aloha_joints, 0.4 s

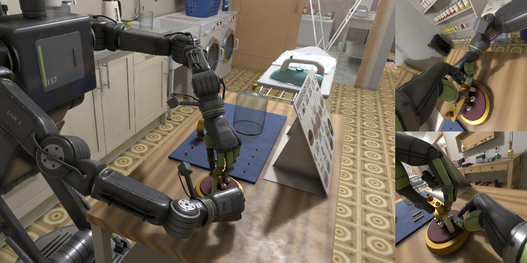R joints 58 6 -32 23 107 -61 -36, 636 -9 44, -26 80 -54, 88 43 21, 0, tips 18 38 124, 16 57 126, 6 44 75, -10 40 66, -21 39 59. L joints 87 17 -92 75 72 -53 26, 600 -13 115, 1 1 -100, -79 61 0, 19, tips 15 -30 124, 24 -64 125, 6 -64 125, -10 -40 66, -21 -39 60. Torso joints 439. Base. Camera 814 -677 596, -34 81 -47, 91 41 6
[1.513, 0.305, -1.597, 1.305, 1.251, -0.919, 0.446, 0.20, 0.015, -0.030, 0.124, 0.024, -0.064, 0.125, 0.006, -0.064, 0.125, -0.010, -0.040, 0.066, -0.021, -0.039, 0.060, 1.016, 0.099, -0.564, 0.405, 1.865, -1.070, -0.622, 0.00, 0.018, 0.038, 0.124, 0.016, 0.057, 0.126, 0.006, 0.044, 0.075, -0.010, 0.040, 0.066, -0.021, 0.039, 0.059, 0.439, 0.000, 0.000, 0.000]

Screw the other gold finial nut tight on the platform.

[1.514, 0.301, -1.597, 1.299, 1.248, -0.922, 0.454, 0.07, 0.015, -0.036, 0.124, 0.024, -0.056, 0.125, 0.006, -0.056, 0.125, -0.010, -0.040, 0.066, -0.021, -0.040, 0.059, 1.011, 0.092, -0.565, 0.379, 1.859, -1.066, -0.648, 0.10, 0.000, 0.026, 0.125, 0.016, 0.057, 0.126, 0.006, 0.044, 0.075, -0.010, 0.041, 0.066, -0.021, 0.039, 0.059, 0.438, 0.000, 0.000, 0.000]
